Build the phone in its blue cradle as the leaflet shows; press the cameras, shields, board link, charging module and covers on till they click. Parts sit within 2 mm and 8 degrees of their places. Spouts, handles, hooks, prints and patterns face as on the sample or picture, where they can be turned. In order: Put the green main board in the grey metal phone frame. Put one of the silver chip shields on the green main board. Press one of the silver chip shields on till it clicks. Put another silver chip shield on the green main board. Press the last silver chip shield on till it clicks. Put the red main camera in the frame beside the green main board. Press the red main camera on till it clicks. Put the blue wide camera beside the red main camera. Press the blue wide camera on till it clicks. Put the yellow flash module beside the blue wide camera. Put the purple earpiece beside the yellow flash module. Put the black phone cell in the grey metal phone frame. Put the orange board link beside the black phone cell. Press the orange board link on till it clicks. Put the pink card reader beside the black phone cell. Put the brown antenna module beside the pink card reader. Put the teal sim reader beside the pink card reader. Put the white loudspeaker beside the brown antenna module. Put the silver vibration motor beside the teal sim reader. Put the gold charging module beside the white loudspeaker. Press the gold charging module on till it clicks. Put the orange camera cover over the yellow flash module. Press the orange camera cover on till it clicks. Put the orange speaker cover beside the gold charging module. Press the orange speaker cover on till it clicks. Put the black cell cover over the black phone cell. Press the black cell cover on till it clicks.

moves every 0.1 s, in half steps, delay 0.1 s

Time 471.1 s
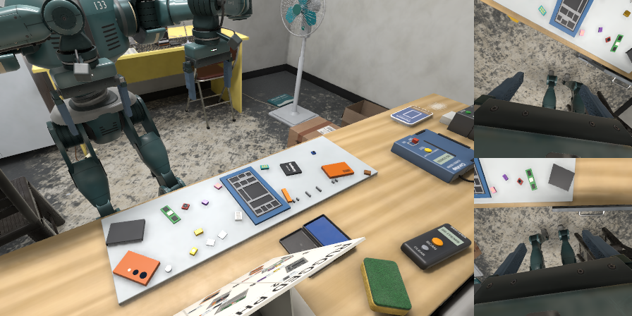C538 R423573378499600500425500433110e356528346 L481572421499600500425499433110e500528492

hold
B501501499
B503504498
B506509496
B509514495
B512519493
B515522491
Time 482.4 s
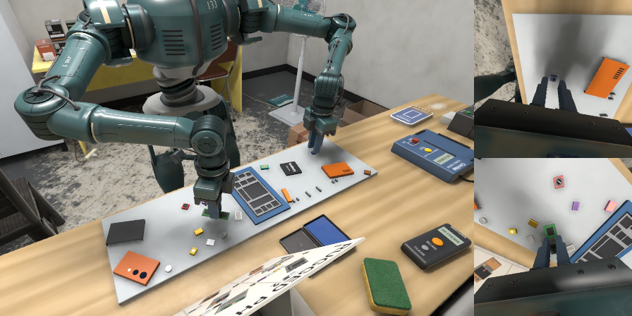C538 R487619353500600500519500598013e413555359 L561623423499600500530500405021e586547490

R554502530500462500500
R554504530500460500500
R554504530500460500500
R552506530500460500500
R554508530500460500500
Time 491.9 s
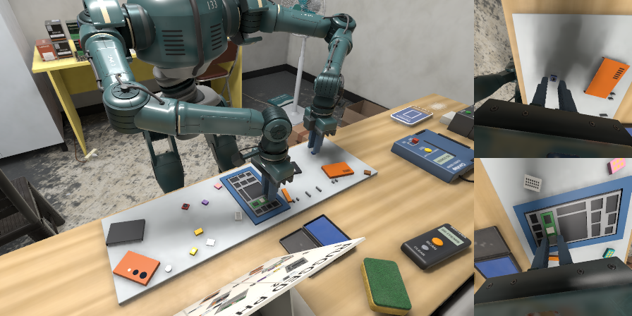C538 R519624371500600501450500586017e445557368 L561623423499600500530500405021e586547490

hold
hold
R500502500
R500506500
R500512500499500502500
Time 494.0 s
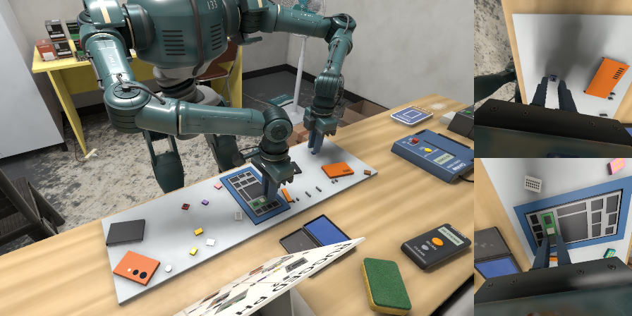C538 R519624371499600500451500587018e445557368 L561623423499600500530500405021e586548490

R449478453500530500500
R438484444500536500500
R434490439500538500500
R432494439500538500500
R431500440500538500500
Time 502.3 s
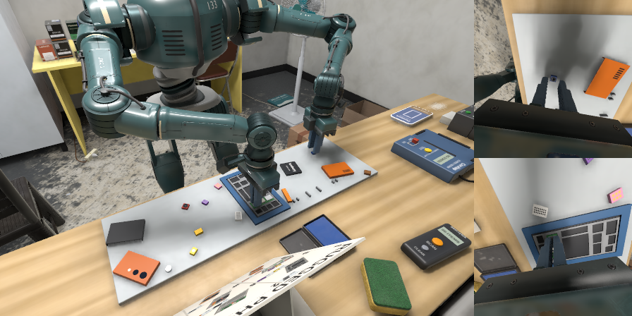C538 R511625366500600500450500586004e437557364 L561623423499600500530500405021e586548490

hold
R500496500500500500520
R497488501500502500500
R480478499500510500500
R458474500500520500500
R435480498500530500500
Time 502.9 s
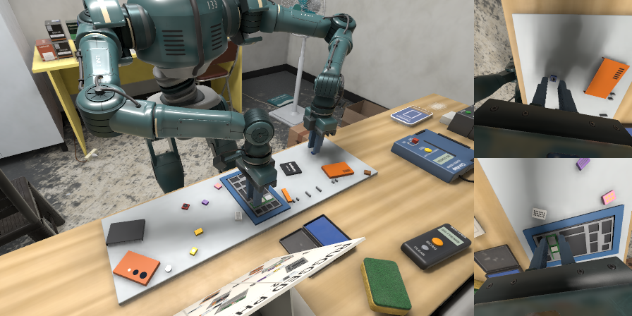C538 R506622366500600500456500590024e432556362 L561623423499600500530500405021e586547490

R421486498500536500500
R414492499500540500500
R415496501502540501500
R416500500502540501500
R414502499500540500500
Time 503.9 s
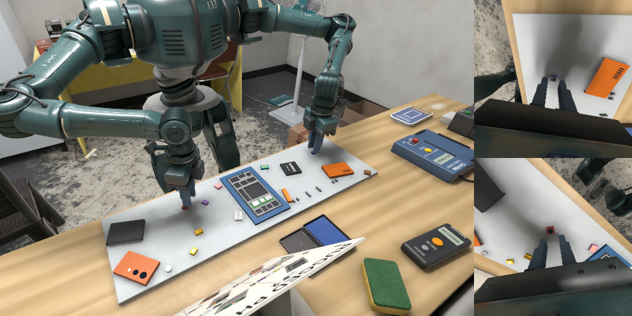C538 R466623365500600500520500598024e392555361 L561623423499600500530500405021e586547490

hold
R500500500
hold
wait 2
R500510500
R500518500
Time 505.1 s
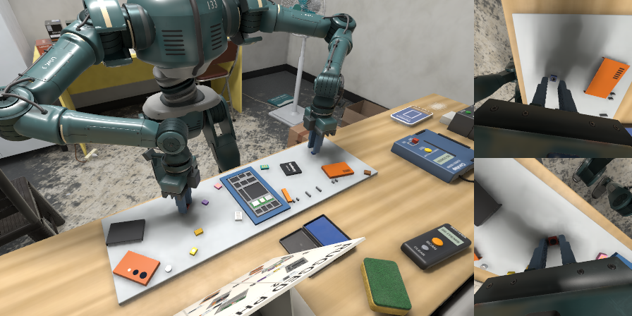C538 R465628365499600500522500597024e392557361 L561623423499600500530500405021e586547490

hold
R500498500500500500486
hold
hold
hold
R500494500
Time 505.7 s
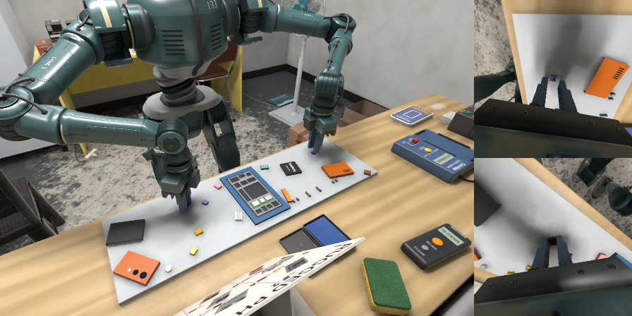C538 R465628365500600500522500597016e391557361 L561623423499600500530500405021e586547490

R500480500500500500494
R513470500500504500500
R533470500500514500500
R558476499500524500500
R578480500500530500500
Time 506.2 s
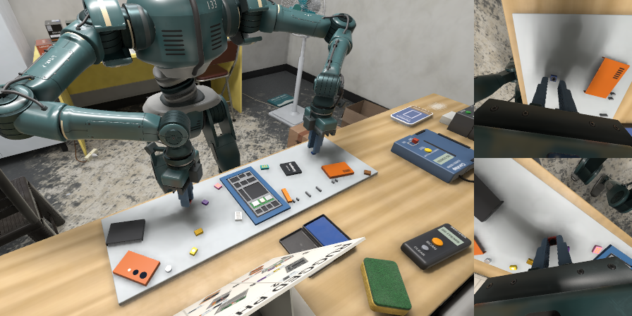C538 R468623365500600500526500596015e394556361 L561623423499600500530500405021e586547490

R588486502500534500500
R592490502500536500500
R592494502500536500500
R592498502498536499500
R590500501498538499500
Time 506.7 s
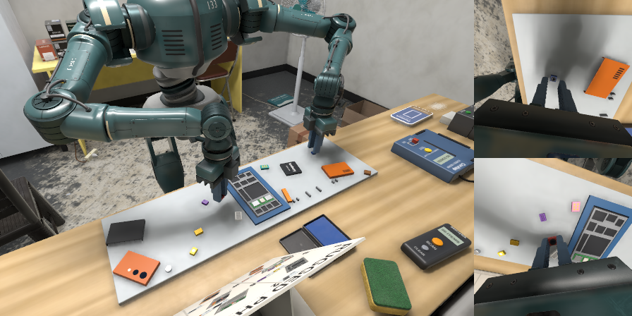C538 R493619366499600501557500582015e421558360 L561623423499600500530500405021e586547490

R591504499499538497500
R591508499501536498500
R590512501500536500500
R581514501498532499500
R564520502498526499500
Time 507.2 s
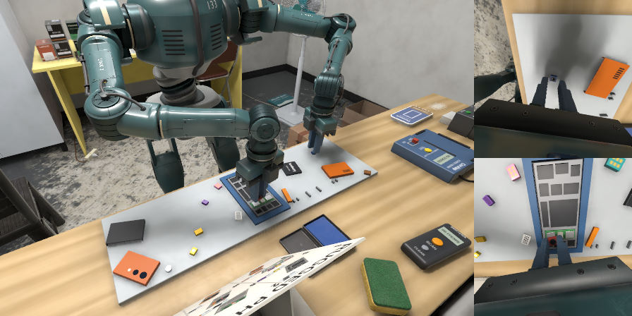C538 R514621366499600501579500561015e440559366 L561623423499600500530500405021e586547490

R539520501498516499500
R516512499
hold
hold
hold
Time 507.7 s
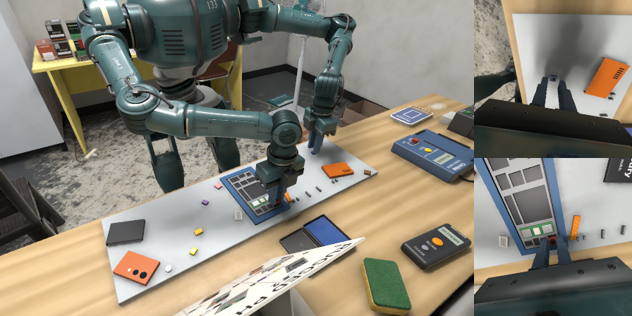C538 R524624366499600500586501550015e449560371 L561623423499600500530500405021e586547490

R500504500502500501500
R499508502504500502500
R501510503
R502508501
R500508500
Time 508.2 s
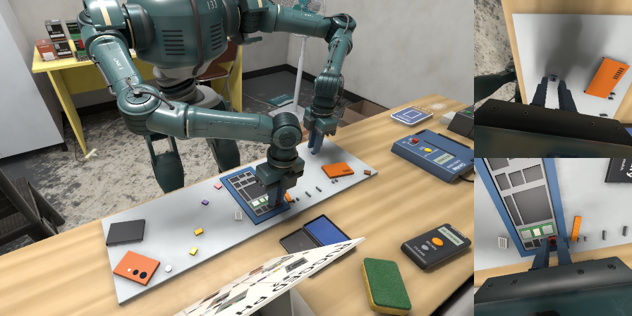C538 R524626367499600501586500550015e450561372 L561623423499600500530500405021e586547490

R498506499
R500504500
hold
hold
R500504500500500500510
R500504500500500500505
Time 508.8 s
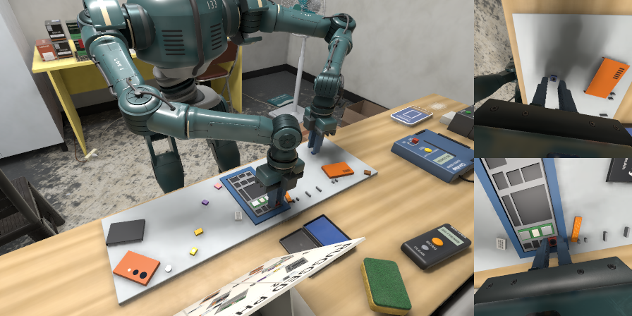C538 R524626367499600501586500550015e450561372 L561623423499600500530500405021e586547490

hold
hold
R498498499
R498488499
R500484500
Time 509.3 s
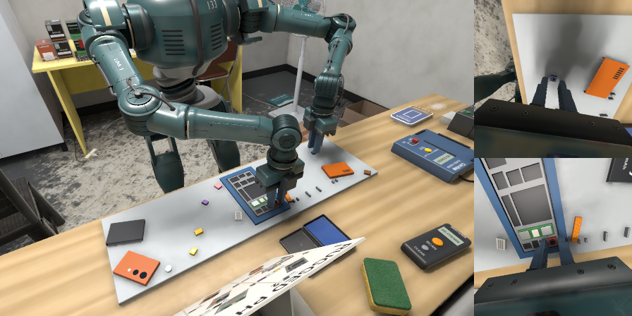C538 R523626367499600501586500550020e450561372 L561623423499600500530500405021e586547490

hold
hold
hold
R500500500500500500486
hold
hold
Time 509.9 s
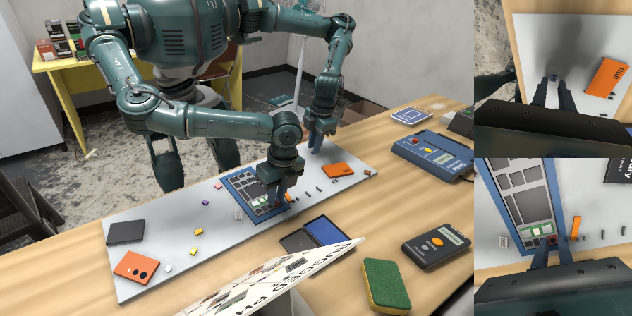C538 R524624367499600501586500550014e450560372 L561623423499600500530500405021e586547490

hold
hold
hold
R500502500 L500504500
R500504500498500499500 L500508500
R500510500496500498500 L502512501500498500500
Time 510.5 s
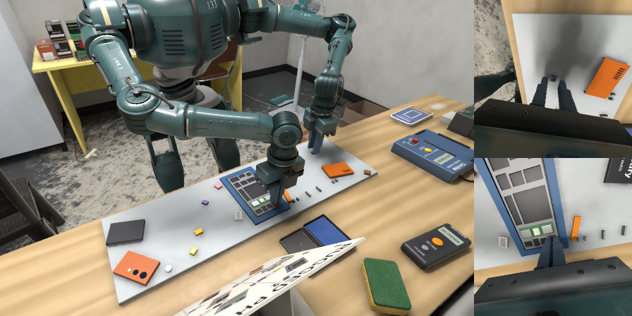C538 R524625367499600501586500550003e450560372 L561623423499600500531500405021e586548490

R500518500 L502516501
R500526500 L500514500
R500534500
R498540499
R498540499502500501500
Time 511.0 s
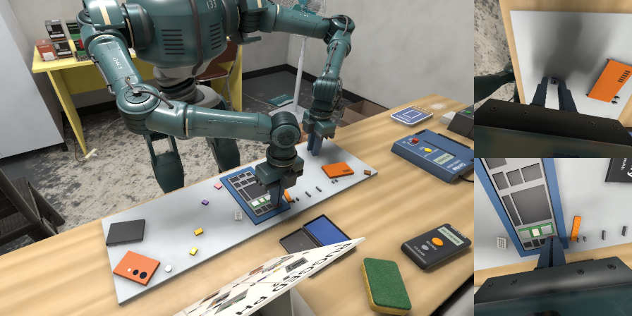C538 R524625367500600499586500550003e450561372 L561626423500600500531500405021e586549490

R498530499 L504504497
R498514499
R498506499
R500504500
hold
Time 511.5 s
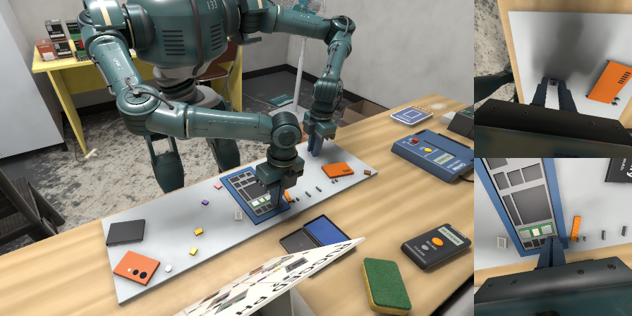C538 R524625367500600500586500550003e450561372 L561626423499600500531500405021e586549490

hold
hold
R500514500
R498522499
R498534499
R498544499
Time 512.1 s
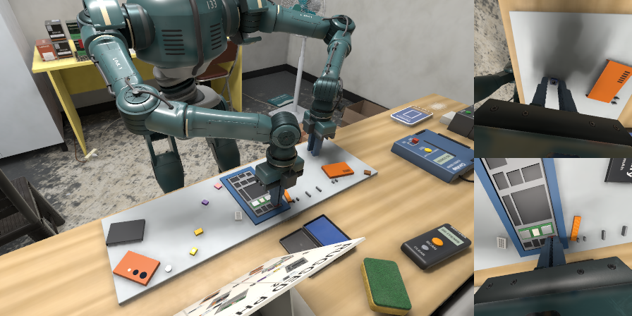C538 R524625367500600500586500550003e450561372 L561626423500600500531500405021e586549490

R498546499
hold
R498546499
R498542499
R498524499
R498506499
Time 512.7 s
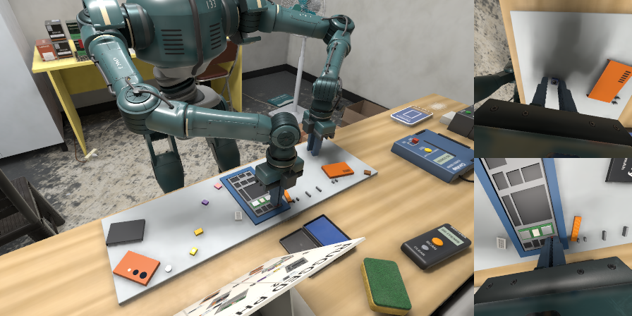C538 R524626367500600500586500550003e450561372 L561626423500600500531500405021e586549490

R500502500
R500502500
hold
hold
R500502500500500500522 L500500500500500500487
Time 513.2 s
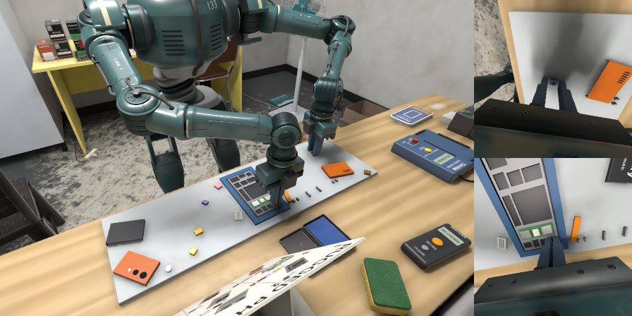C538 R524625367500600500586500550003e449561372 L561626423499600500531500405021e586549490

hold
hold
hold
L500500500
R500494500 L500488500500500500496
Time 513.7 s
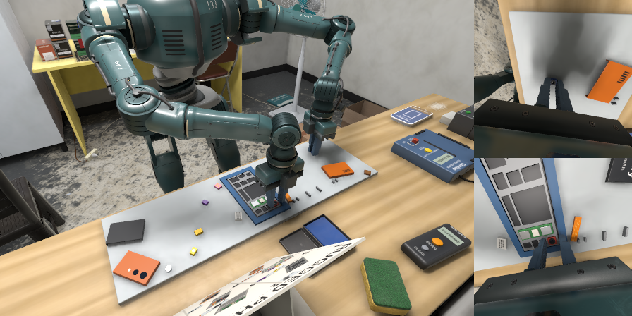C538 R524626367500600500586500550025e449561372 L561626423499600500531500405012e586549490

R496486498 L497476496
R476478484500492500500 L483470476500498500500e501486474
R453474469500484500500 L467472453500496500500
R428478450500476500500 L450478429501494498500
R414484443500470500500 L439484415500492500500
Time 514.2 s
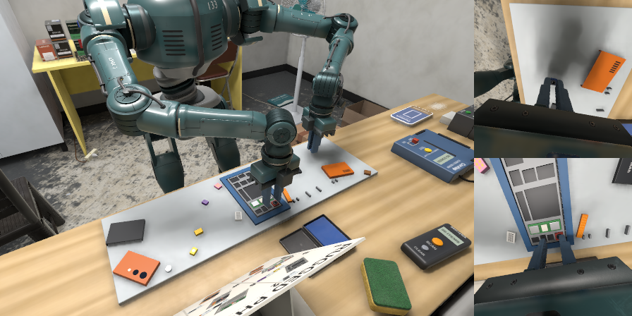C538 R519622363500600500583501555025e444559368 L558620418499600500533500405012e586547485

R405492439500466500500 L433490408500490500500
R405494439502466501500 L433492408500490500500
R405500439502468501500 L433496408498490499500e457504400
R406504437500468500500 L435500409498492499500
R405508439500466500500 L435502409498492499500
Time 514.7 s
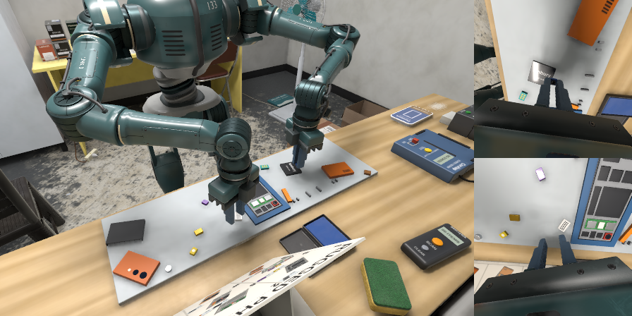C538 R493619346500600500562500579025e417556359 L540618392500600500541501409012e575550453

R409512441500468500500 L433504408500490500500
R425518453500474500500 L433508408498490499500
R446520465500482500500 L436512412498492499500
R471514482499490502500 L449518427497494501500e429506440
R490506493 L463520447497494501500
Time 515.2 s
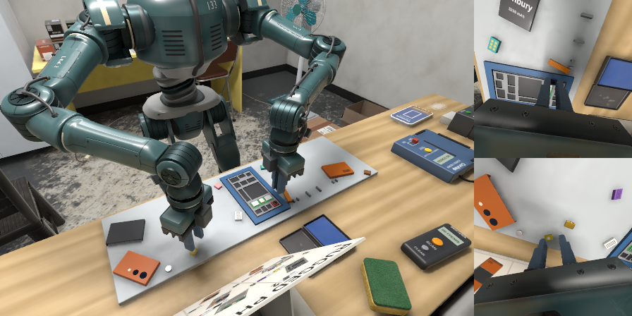C538 R474623334500600500543500590025e404555359 L524619370500600501548501412012e559553435

L483512472
R502500501500500500500
hold
hold
L498508499
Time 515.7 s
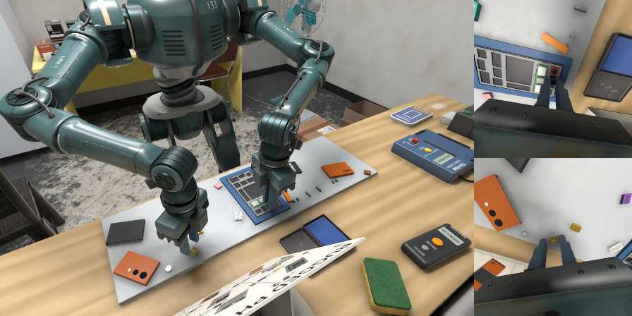C538 R473623333500600500541500591025e404556359 L519622363499600500550500414012e552554429

L497512501
L497512501
L500508500
L500508500502500501500
L500508500
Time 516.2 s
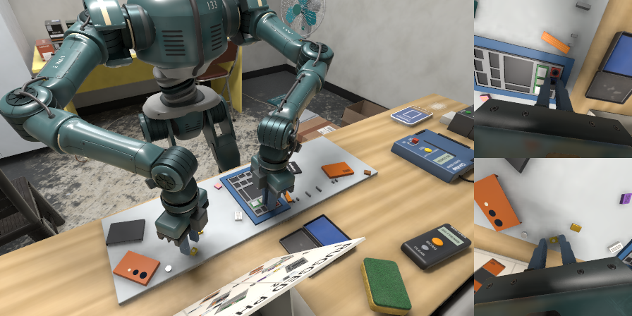C538 R473623333500600500542500591025e404556359 L519624363499600500550500414012e551555429

hold
hold
L500502500500500500510
L500502500500500500503
L500498500
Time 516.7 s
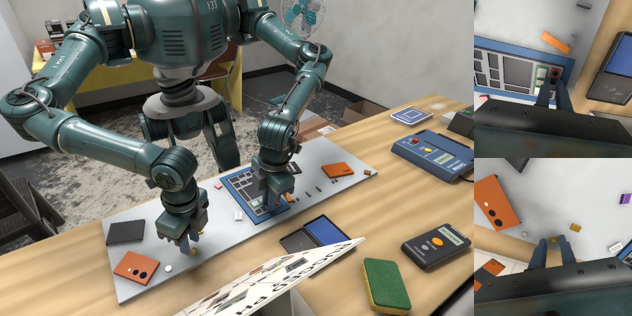C538 R473623333500600500542500591025e404556359 L519625363499600501550501414017e551555429

L498492504
L500488500
L500492500
hold
hold
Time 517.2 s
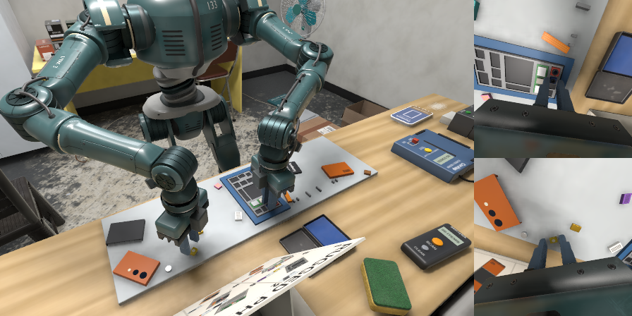C538 R473623333500600500542500591025e404556359 L519623363499600501550501414015e551554429

hold
L500500500500500500492
hold
hold
hold
R500504500 L500502500
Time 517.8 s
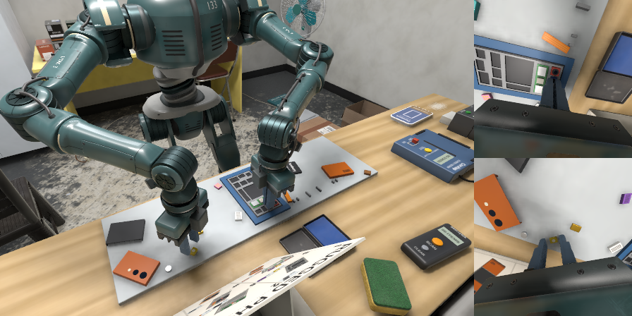C538 R473623333500600500542500591025e404556359 L519623363499600501550501414003e551554429

R500514500 L502504501
R500520500 L504512502
R500518500 L502520501
R500512500 L502526501
R501508498 L502536501
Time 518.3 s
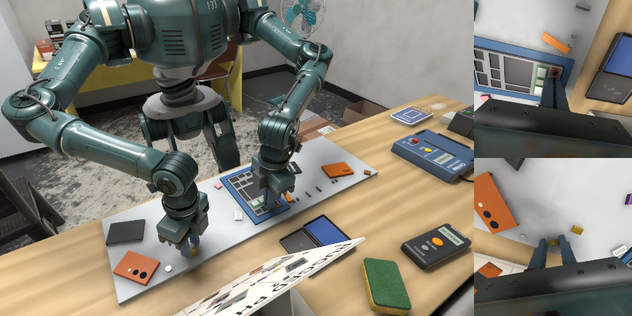C538 R473627333500600500541500591025e404557359 L519624363499600500550501414003e551555429

L502540501
L502540501
L502530501
L502512501
L502504501
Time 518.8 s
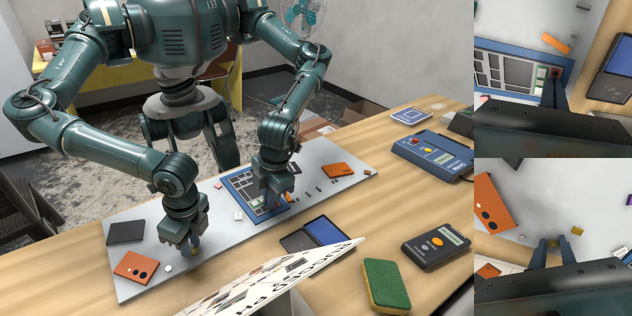C538 R473627333500600500541500591025e405557359 L519624363499600500550501413003e551555429

L502502501
hold
hold
hold
R500502500500500500485 L502496501500500500540
L503488504500500500540
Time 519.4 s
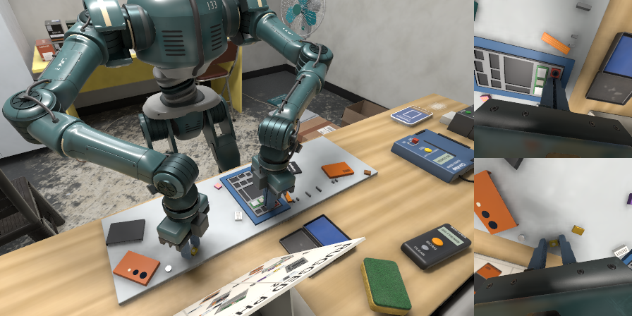C538 R473627333500600500542500591025e404557359 L519624364498600501550501413004e551555430

L512478521500504500540
L523474544500508500540e551480533
L539478567500512500534e567482550
R500498500 L545486582500516500500e572488563
R500486500 L548494590500518500500e571490574
